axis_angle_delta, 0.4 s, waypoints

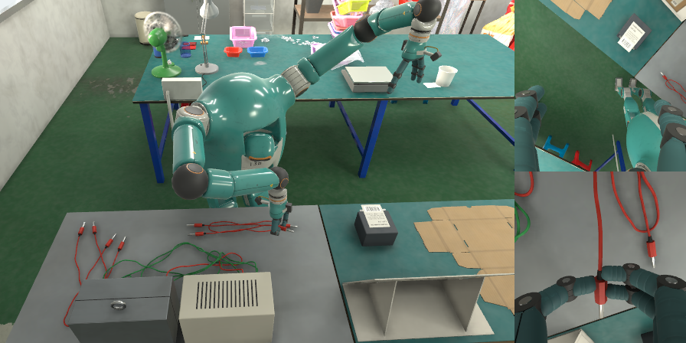R 370 -106 95, 9 5 -100, -52 85 0, 5, tips 0 -12 128, 12 9 129, -12 12 130. L 397 383 522, 0 0 -100, 0 -100 0, 126, tips 0 75 145, 12 -74 147, -12 -74 147. Base. Camera 947 -673 1052, -59 47 -65, 61 79 2

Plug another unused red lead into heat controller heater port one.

right position: 4.3 -10.3 2.8; rotation: 0.00 0.00 -1.00 44.4; gripper: 0.0; thumb: 0.0 2.3 -1.7; index: 0.0 -2.0 -1.3; middle: 0.0 -2.2 -1.4
left position: 0.0 -0.1 0.0; rotation: 0.52 0.85 0.08 0.2
base: 0.0 0.0 0.0
